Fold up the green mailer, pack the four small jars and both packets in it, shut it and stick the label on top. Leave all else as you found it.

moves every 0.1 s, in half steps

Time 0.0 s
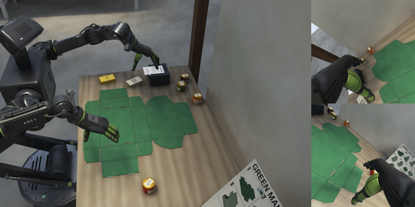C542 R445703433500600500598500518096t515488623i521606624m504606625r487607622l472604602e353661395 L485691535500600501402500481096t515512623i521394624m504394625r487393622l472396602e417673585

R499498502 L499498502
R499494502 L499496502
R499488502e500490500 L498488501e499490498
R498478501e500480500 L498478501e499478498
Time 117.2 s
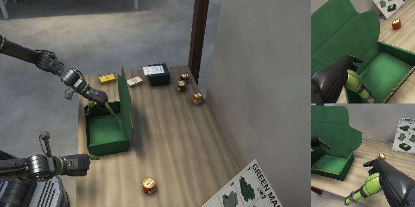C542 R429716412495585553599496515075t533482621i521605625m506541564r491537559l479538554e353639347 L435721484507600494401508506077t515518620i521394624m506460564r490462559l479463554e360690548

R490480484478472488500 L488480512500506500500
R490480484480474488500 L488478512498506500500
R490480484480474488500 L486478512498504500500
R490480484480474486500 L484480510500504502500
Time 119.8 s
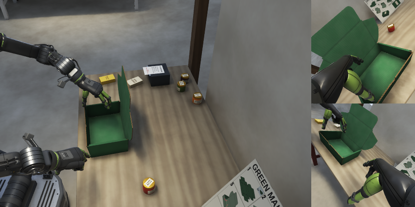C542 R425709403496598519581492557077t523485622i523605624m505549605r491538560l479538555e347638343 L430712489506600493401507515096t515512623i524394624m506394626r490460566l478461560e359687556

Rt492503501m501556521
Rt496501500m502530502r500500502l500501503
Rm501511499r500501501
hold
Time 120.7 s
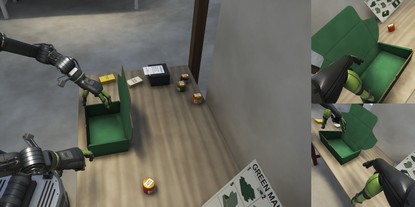C542 R425709402496598520581492557096t515488623i524605625m507607625r490540566l479539559e347638343 L429712493507600494402508516096t515512623i524394624m506394626r490460566l478461560e357686559

L492496602506508494500
R498496504498500498500 L492498604506508494500
R498498502 L496498602506508494500e451462569
R498498500500500500500 L500498602506508494500
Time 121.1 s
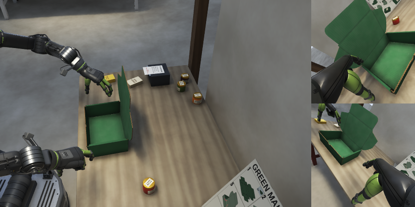C542 R425709403497598519581491557096t515488623i524605625m507607625r490540566l479539560e347637343 L428712515511599498403511523096t515512623i524394624m506394626r490460566l478461560e346680575

L506498602506508492500
L512500598508510492500
L521498596510514494500
L527500596514516494500
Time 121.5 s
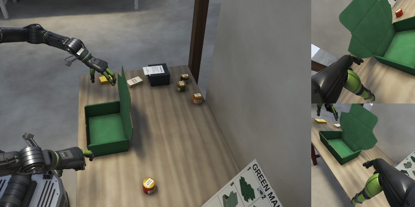C542 R425709403497598519581491557096t515488623i524605625m507607625r490540566l479539560e347637343 L431712534516599502406514530096t515512623i524394624m506394626r490460566l478461560e337672585

L533500593514518492500
L535500589514518490500
L533500581516520490500
L531500570518522488500
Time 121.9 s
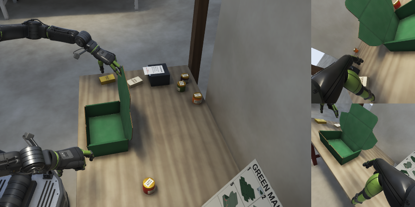C542 R425709403497598519581491557096t515488623i524605625m507607625r490540566l479539560e347637343 L439713555522597509412516544096t515512623i524394624m506394626r490460566l478461560e336667587

L527498558520524486500
L519500544520524486500
L510498524514516492500
hold
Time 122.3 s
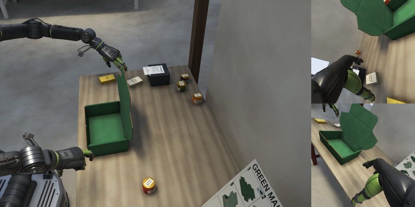C542 R425709403497598519581491557096t515488623i524605625m507607625r490540566l479539560e347637343 L444713567533593517422516560096t515512623i524394624m506394626r490460566l478461560e337667587

hold
hold
hold
hold
L496498496
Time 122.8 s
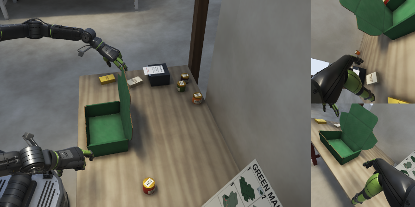C542 R425709403497598519581491557096t515488623i524605625m507607625r490540566l479539560e347637343 L445713567533593518423516562096t515512623i524394624m506394626r490460566l478461560e338667587

hold
hold
hold
hold
B499504497
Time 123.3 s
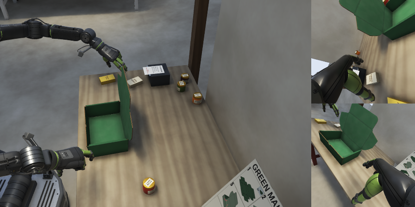C542 R425709403497598519581491557096t515488623i524605625m507607625r490540566l479539560e347637343 L445713566533593518423516562096t515512623i524394624m506394626r490460566l478461560e337667587

B497513490
B495525481
B494536472
B492545465
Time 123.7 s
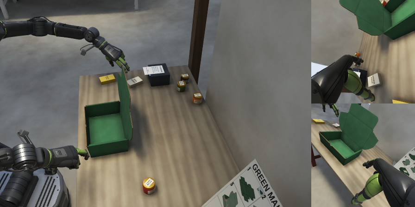C542 R419709406498598520585491552096t515488623i524605625m507607625r490540566l479539560e339637350 L449712568534592516427516567096t515512623i524394624m506394626r490460566l478461560e342667594

B491552460
B490557457
B490558456
B491556456
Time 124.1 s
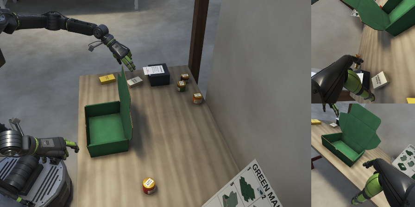C542 R407709416501598519591491540096t515488623i524605625m507607625r490540566l479539560e321637370 L458713573536593511436516576096t515512623i524394624m506394626r490460566l478461560e355667611

B492552459
B492546464
B493538471
B495528479
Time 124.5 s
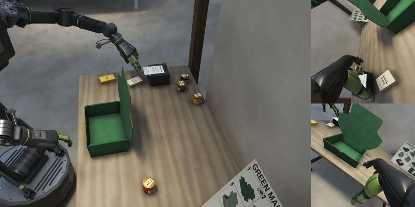C542 R399709424503598519595492531096t515488623i524605625m507607625r490540566l479539560e308638388 L466713575537593507445516582096t515512623i524394624m506394626r490460566l478461560e369667624

B497516488
hold
hold
L496496495
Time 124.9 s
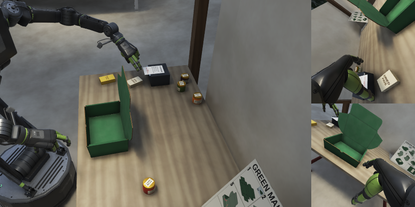C542 R398709424503598519595491529096t515488623i524605625m507607625r490540566l478539560e305638392 L467713574537593507446515583096t515512623i524394624m506394626r490460566l478461560e372667626

hold
hold
hold
hold
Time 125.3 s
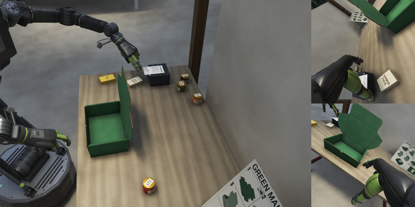C542 R398709425503598519595491529096t515488623i524605625m507607625r490540566l479539560e305637392 L467713574537593507446516582096t515512623i524394624m506394626r490460566l478461560e371667627

R497500499
hold
hold
hold
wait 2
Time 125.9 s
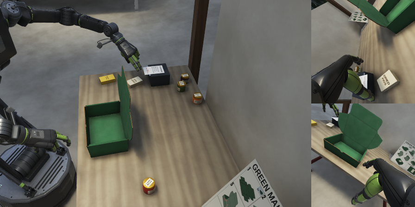C542 R398709425503598519595491529096t515488623i524605625m507607625r490540566l479539560e305637392 L467713574537593507446516582096t515512623i524394624m506394626r490460566l478461560e371667627

hold
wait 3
L498520501t500496501i500503501m500502500
L497542499t500490502i500508501m500511500
L496546499500502500500m500511500
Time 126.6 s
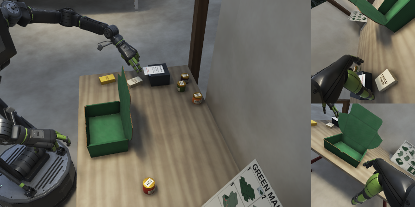C542 R398709425503598519595491529096t515488623i524605625m507607625r490540566l479539560e305637392 L467718574537593507446516582096t515508624i524398625m506398626r490460566l478461560e371669626

L496536501t500493501i500506500m500504500
L498518501t500496500i500505500m500504500
L497504499
Lm500502500
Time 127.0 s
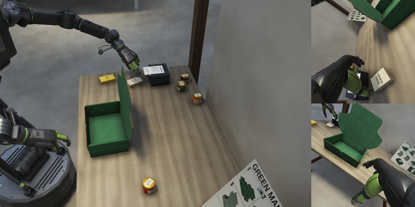C542 R398709425503598519595492529096t515488623i524605625m507607625r490540566l479539560e305637392 L467723574537593507446516583080t515501625i524406625m506406626r490460566l478461560e371671625

Lt500491501i500505501m500505500r500500498l501499498
Lt500497500i500502500m500502500r500500501l501500500
Lt500493500i500504500m500504499r500500499l500499499
Lt500504499i500498499m500498499r500500501l500500501
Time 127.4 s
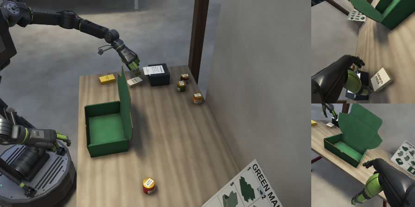C542 R398709425503598519595491529096t515488623i524605625m507607625r490540566l479539560e305637392 L467723574537593507446516583069t515494625i524410626m506410625r490460565l479461559e371671625

Li500497500m500497500
L500496500
hold
hold
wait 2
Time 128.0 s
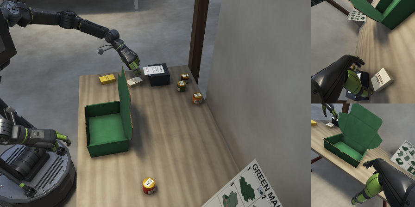C542 R398709425503598519595491529096t515488623i524605625m507607625r490540566l479539560e305637392 L467723574537593507446516583078t515499624i524407626m506407625r490460566l479461559e371671625

L498536501500496500500
L500570500500492500500
L499574498500494500500
L500556500
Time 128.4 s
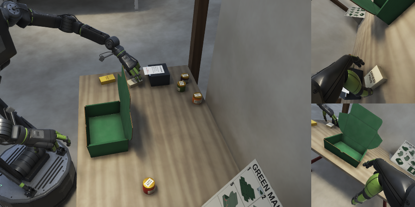C542 R398709425503598519595491529096t515488623i524605625m507607625r490540566l479539560e305637392 L467734574537593508443515581078t515499624i524407626m506407625r490460566l479461559e371676621

L498540501
L498528501
L497514499
hold
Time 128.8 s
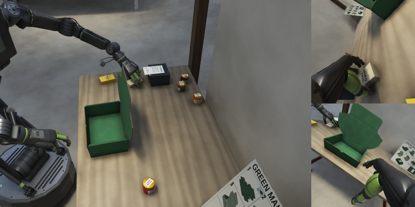C542 R398709425503598519595491529096t515488623i524605625m507607625r490540566l479539560e305637392 L467741574537593508443516581078t515499624i524407626m506407625r490460566l479461559e371679619

hold
hold
hold
Lt501491500i500507500m500508500
Lt501487500i500511500m500512500
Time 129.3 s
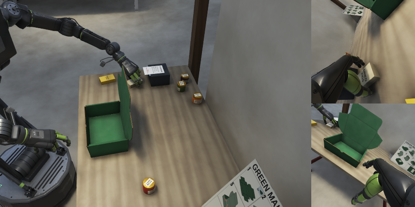C542 R398709425503598519595491529096t515488623i524605625m507607625r490540566l479539560e305638392 L467741574537593508443515581071t514496624i524411626m506411625r490460566l479461559e371679619

Lt501487500i500511500m500512500
Lt500488500i500511500m500512500
Lt500489500i500512500m500512500
Lt500490500i500507500m500505500
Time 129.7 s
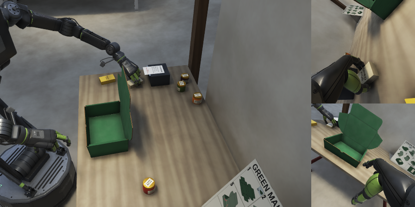C542 R398709425503598519595491529096t515488623i524605625m507607625r490540566l479539560e305638392 L467741574537593508443515581047t514485624i524424626m506423626r490460566l479461559e371679619

Lt501501500i500501499m500501499
Lt501492499i499504499m500505498r500500499l500500499
Lt502484497i499509498m500509497r500500497l500500497
Lt502477496i499511498m500511497l501500497
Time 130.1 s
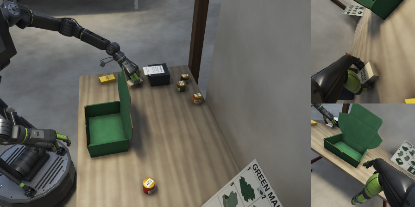C542 R398709425503598519595491529096t515488623i524605625m507607625r490540566l479539560e305637392 L467741574537593508443515581046t514485624i524425625m507424625r490460564l479461558e371679619

L498490501r500500497
L498468501t502478496i499511498m499512497r500500497l501499498
L495442498499500498500l501500498
L486424490499502498500r500500497l500500498
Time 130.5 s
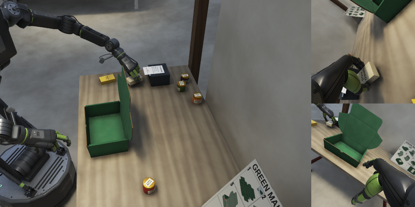C542 R398709425503598519595492529096t515488623i524605625m507607625r490540566l479539560e305637392 L467733574537592508443516581045t515485624i524425625m506424625r490460561l479460555e371676621

L473420476500506500500r500500497l500500498
L456428458500508500500
L443442444500510500500t501477496m500511498r500499498l500499498
L436456435500510500500
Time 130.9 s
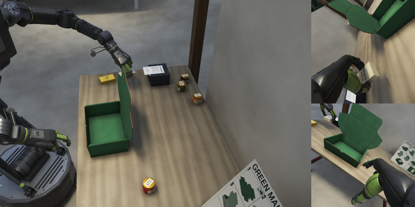C542 R398709425503598519595491529096t515488623i524605625m507607625r490540566l479539560e305637392 L457719564538592506449516584045t515485624i524425625m506424625r490459558l479460553e368671627

L434466432499510498500
L434474425499510498500r499499499l500499499
L437478422499510498500
L442482418499510498500
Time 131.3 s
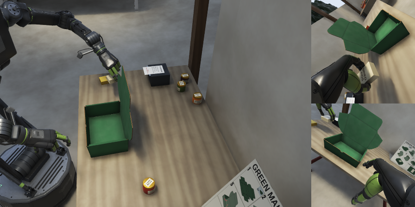C542 R398709425503598519595491529096t515488623i524605625m507607625r490540566l479539560e305637392 L443714547540592503455517588045t515485624i524425625m506424626r490458557l478459551e368672627

L447486414499512498500r500499499e517522471
L452488411499512498500
L462490407500512500500
L472494406501512502500
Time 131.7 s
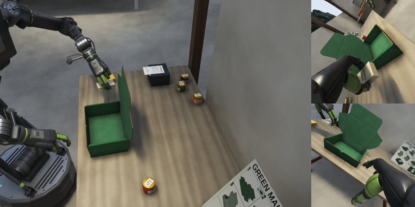C542 R398709425503598519595491529096t515488623i524605625m507607625r490540566l478539560e305638392 L434712527541591499463517591045t515485624i524425625m506424626r490458556l478459551e372678618

L482498405501512502500
L492502401501510502500
L500504401499510503500
L507508403499510503500
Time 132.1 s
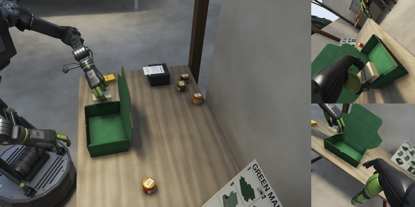C542 R398709424503598519595491529096t515488623i524605625m507607625r490540566l479539560e305638392 L434714505538592496470516594045t515485624i524425625m506424626r490458556l478459551e380684601

L512512405501508502500
L514514406500508500500
L518516409498508501500
L516514418498506501500
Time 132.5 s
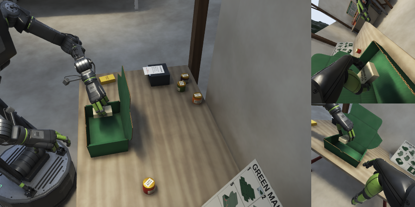C542 R398709424503598519595491529096t515488623i524605625m507607625r490540566l479539560e305637392 L437718484537593494476515596045t515485624i524425625m506424626r490458556l478459551e385686581

L514510436499506498500
L508504468
hold
hold
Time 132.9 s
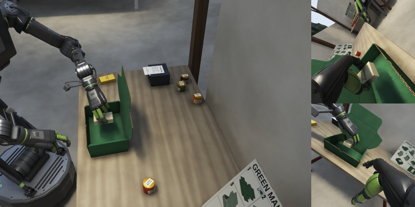C542 R398709424503598519595491529096t515488623i524605625m507607625r490540566l479539560e305637392 L439719477538592494478515596045t515485624i524425625m506424626r490458556l478459551e386685572

hold
L499498503t500477496r500499499
hold
L499500503
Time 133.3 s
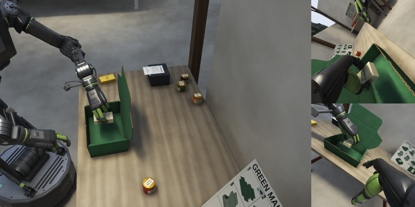C542 R398709424503598519595491529096t515488623i524605625m507607625r490540566l479539560e305637392 L439719477538592494478516596045t514485624i524425625m507424626r490457556l478459551e386685572

hold
L499498504
hold
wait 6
L501538502
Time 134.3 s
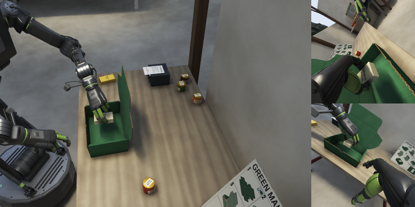C542 R398709424503598519595491529096t515488623i524605625m507607625r490540566l478539560e305637392 L439719478538592494478516596045t514485624i524425625m507424626r490457556l478459551e386685572

L503578501498498501500
L500584500
L499564503
L497548503500500500500
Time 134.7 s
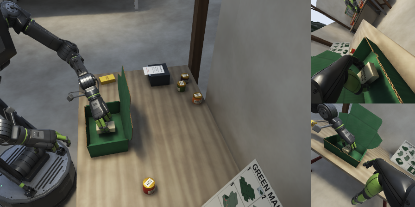C542 R398709424503598519595491529096t515488623i524605625m507607625r490540566l479539560e305637392 L440734477537593493477516596045t514485624i524425625m507424626r490457556l478459551e382690570

L496534501
L499516503
hold
hold
